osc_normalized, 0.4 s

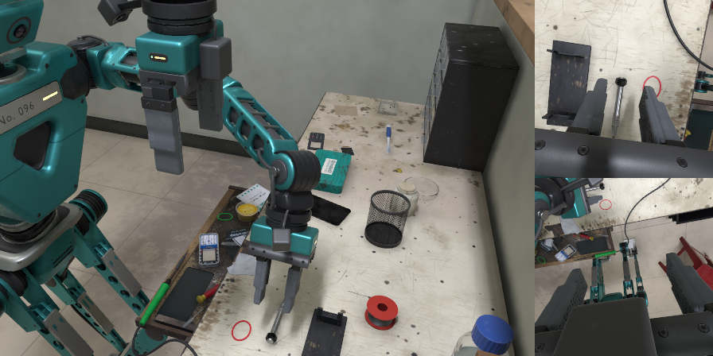R 492 -149 396, 0 0 -100, 0 -100 0, 94. L 580 -88 95, -1 -37 -93, -100 3 0, 38. Camera 700 -532 627, -25 80 -55, 95 31 2

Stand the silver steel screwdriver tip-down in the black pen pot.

[0.000, 0.000, 0.000, 0.000, 0.000, 0.000, -1.00, -0.001, -0.021, -0.037, -0.012, -0.001, 0.039, 0.18]
